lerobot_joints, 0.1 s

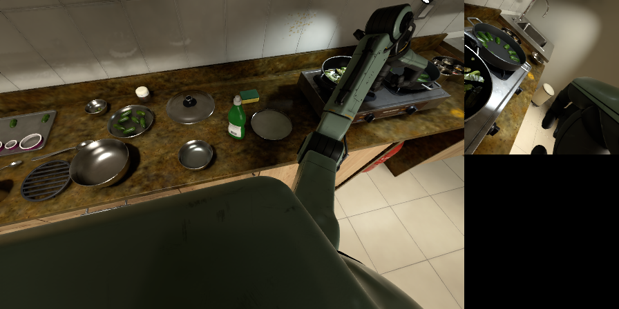R joints -46 61 75 -37 -100 27, 687 447 1118, 17 -11 -98, 98 -3 17, 15, tips 22 32 129, 23 80 131, 8 52 90, -13 48 79. Torso joints 560. Base. Head 76 58. Camera 46 67 1526, 13 51 -85, 97 -24 0
{"j1.pos": -45.7, "j2.pos": 60.5, "j3.pos": 74.8, "j4.pos": -37.3, "j5.pos": -100.5, "j6.pos": 27.3, "grip.pos": 13, "thumb_x.pos": 21.8, "thumb_y.pos": 32.0, "thumb_z.pos": 128.8, "index_x.pos": 23.0, "index_y.pos": 80.5, "index_z.pos": 130.9, "middle_x.pos": 8.3, "middle_y.pos": 52.1, "middle_z.pos": 89.6, "ring_x.pos": -13.3, "ring_y.pos": 48.1, "ring_z.pos": 79.3, "t1.pos": 560.2, "forward.pos": 0.0, "left.pos": 0.0, "turn_left.pos": 0.0, "pan.pos": 76.1, "tilt.pos": 58.0}

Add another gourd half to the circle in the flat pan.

{"j1.pos": -45.7, "j2.pos": 60.5, "j3.pos": 74.9, "j4.pos": -37.4, "j5.pos": -100.5, "j6.pos": 27.3, "grip.pos": 13, "thumb_x.pos": 21.9, "thumb_y.pos": 32.1, "thumb_z.pos": 128.8, "index_x.pos": 23.0, "index_y.pos": 80.4, "index_z.pos": 130.9, "middle_x.pos": 8.3, "middle_y.pos": 52.2, "middle_z.pos": 88.9, "ring_x.pos": -13.3, "ring_y.pos": 48.1, "ring_z.pos": 79.4, "t1.pos": 560.2, "forward.pos": -58.3, "left.pos": 0.0, "turn_left.pos": -0.1, "pan.pos": 76.1, "tilt.pos": 57.9}
